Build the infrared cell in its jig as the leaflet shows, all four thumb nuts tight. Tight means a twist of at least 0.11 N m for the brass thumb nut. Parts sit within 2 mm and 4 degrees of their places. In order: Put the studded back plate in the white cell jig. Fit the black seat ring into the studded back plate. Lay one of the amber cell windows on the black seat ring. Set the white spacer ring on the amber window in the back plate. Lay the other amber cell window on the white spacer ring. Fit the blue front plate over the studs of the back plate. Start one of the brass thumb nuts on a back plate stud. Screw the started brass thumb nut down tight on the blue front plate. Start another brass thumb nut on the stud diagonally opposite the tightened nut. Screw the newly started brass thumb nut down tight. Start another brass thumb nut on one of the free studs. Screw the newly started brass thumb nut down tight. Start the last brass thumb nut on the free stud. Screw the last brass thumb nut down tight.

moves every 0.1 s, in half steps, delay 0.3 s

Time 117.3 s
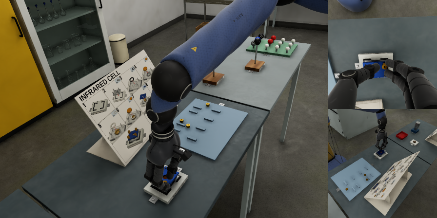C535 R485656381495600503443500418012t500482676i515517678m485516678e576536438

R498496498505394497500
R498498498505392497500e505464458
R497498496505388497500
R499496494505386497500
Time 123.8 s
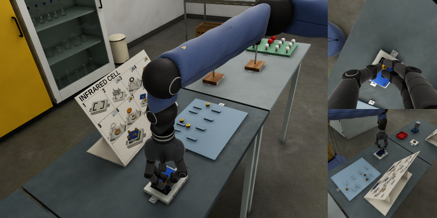C535 R485657380495600503402495520000t500489676i515512678m485508677e573559444

hold
R502498500i500497499m500499500e499496496
R502498500500494500500t500501499i500499499m500501500e501484494
R502494500500480500500t500497500i500502500m500505501e502468491
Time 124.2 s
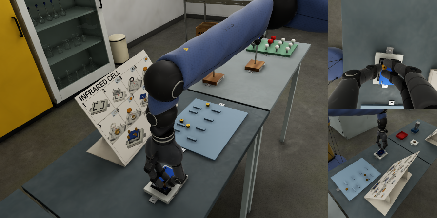C535 R485658379495600503415494553000t500489676i515511678m485508677e573553442

R502490502502464500500t500494501i500504500m500508501
R502488502504436499500t500494501i500504500m500508501
R504492501504410497500e502470489
R502492502505400497500e503464485
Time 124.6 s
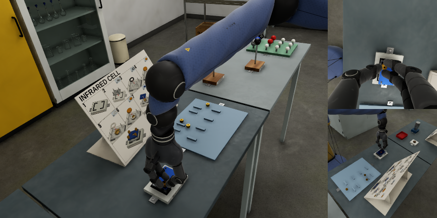C535 R485657380495600503411494544002t500487675i515513678m485510677e574547442

R500494502505400497500e505464483
R500496502505402497500
R500496502505410497500
R498496502504418499500
